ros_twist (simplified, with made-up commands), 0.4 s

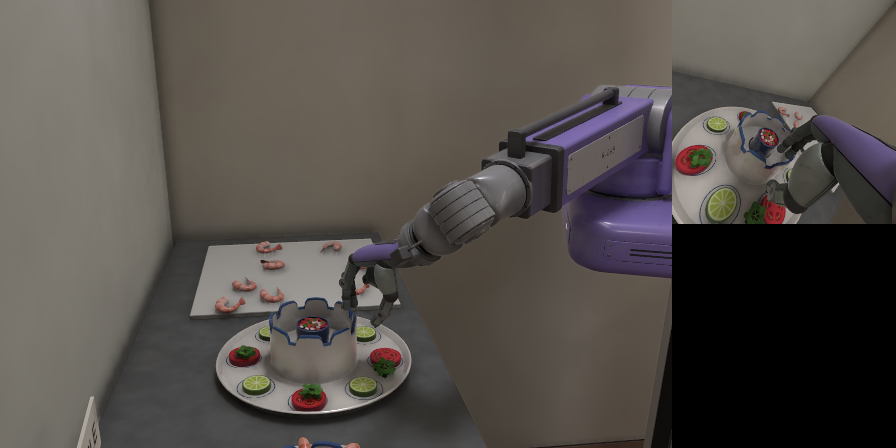R 449 404 117, 19 -1 -98, 85 -49 17, 39, tips 15 20 122, 24 74 123, 6 75 123, -9 32 78, -19 32 70. Base. Camera 244 1231 532, 27 -91 -31, -96 -28 -1

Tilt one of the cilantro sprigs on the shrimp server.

twist: {linear: {x: -0.068, y: -0.011, z: -0.094}, angular: {x: 0.01, y: -0.02, z: -1.13}}
gripper: {position: 0.039}
thumb: {thumb_x: 0.000, thumb_y: 0.000, thumb_z: 0.000}
index: {index_x: 0.000, index_y: 0.000, index_z: 0.000}
middle: {middle_x: 0.000, middle_y: 0.000, middle_z: 0.000}
ring: {ring_x: 0.000, ring_y: 0.000, ring_z: 0.000}
little: {little_x: 0.000, little_y: 0.000, little_z: 0.000}
cmd_vel: {linear: {x: 0.000, y: 0.000}, angular: {z: 0.000}}
